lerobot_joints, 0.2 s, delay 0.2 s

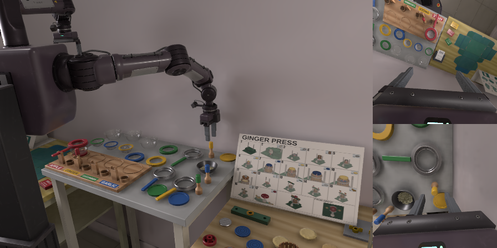R joints 95 56 -126 57 -64 19 23, 521 -529 111, 0 0 -100, 95 -31 0, 49. L joints 143 7 -145 63 -85 65 121, 568 184 496, 0 0 -100, 0 100 0, 110. Torso joints 917. Base. Camera -748 -776 636, 91 26 -33, 25 -97 -7
{"right_j1.pos": 95.3, "right_j2.pos": 55.5, "right_j3.pos": -126.5, "right_j4.pos": 56.8, "right_j5.pos": -63.8, "right_j6.pos": 19.4, "right_j7.pos": 22.7, "right_grip.pos": 45, "left_j1.pos": 142.9, "left_j2.pos": 7.1, "left_j3.pos": -145.0, "left_j4.pos": 63.0, "left_j5.pos": -84.8, "left_j6.pos": 64.5, "left_j7.pos": 121.5, "left_grip.pos": 100, "t1.pos": 916.7, "forward.pos": 0.0, "left.pos": 0.0, "turn_left.pos": 0.0}

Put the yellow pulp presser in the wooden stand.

{"right_j1.pos": 93.3, "right_j2.pos": 55.7, "right_j3.pos": -123.3, "right_j4.pos": 55.8, "right_j5.pos": -64.7, "right_j6.pos": 18.0, "right_j7.pos": 21.6, "right_grip.pos": 36, "left_j1.pos": 142.8, "left_j2.pos": 6.8, "left_j3.pos": -145.4, "left_j4.pos": 62.6, "left_j5.pos": -84.8, "left_j6.pos": 64.9, "left_j7.pos": 121.2, "left_grip.pos": 100, "t1.pos": 916.2, "forward.pos": 0.0, "left.pos": 0.0, "turn_left.pos": 0.0}
